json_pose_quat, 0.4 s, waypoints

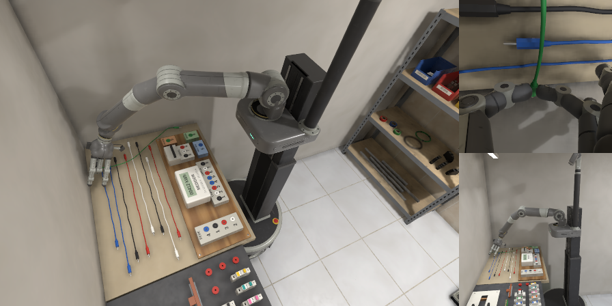R 813 -218 890, 47 15 -87, -3 99 16, 4, tips 0 -17 158, 30 96 176, 0 11 160, -30 94 177. Base. Camera 624 669 1952, -34 -55 -76, -90 42 11
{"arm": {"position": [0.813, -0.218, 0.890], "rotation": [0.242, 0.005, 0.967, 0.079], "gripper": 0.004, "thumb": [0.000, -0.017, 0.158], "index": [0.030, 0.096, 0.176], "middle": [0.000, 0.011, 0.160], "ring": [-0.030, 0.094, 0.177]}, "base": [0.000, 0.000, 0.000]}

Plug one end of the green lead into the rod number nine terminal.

{"arm": {"position": [0.806, -0.223, 0.907], "rotation": [0.238, 0.005, 0.968, 0.080], "gripper": 0.000, "thumb": [0.000, -0.008, 0.153], "index": [0.030, 0.097, 0.175], "middle": [0.000, -0.003, 0.152], "ring": [-0.030, 0.097, 0.176]}, "base": [-0.001, 0.000, 0.000]}
